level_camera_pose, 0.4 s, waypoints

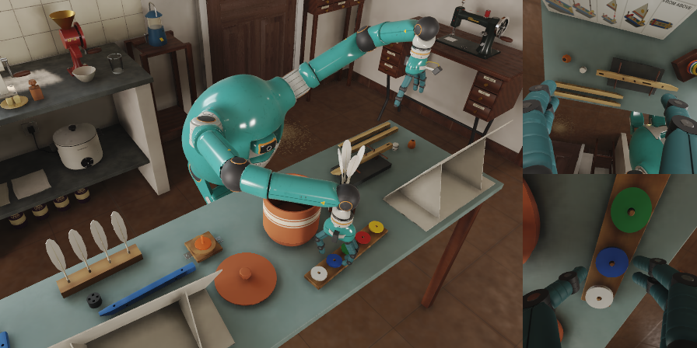R 223 953 766, -1 100 0, 89 1 -45, 57, tips 0 -38 145, 12 37 146, -12 37 146. L 521 690 1262, 0 100 1, -71 0 -71, 126, tips 0 75 145, 12 -74 147, -12 -74 147. Base. Camera 1007, 0 64 77, 100 0 0
R556738442499600500589501455057t500500500i500500500m500500500 L630672565500600501429500429126t500500500i500500500m500500500 B500500500

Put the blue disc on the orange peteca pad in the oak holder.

R556744442499600500589501455051t500504500i500497500m500497500 L630672566
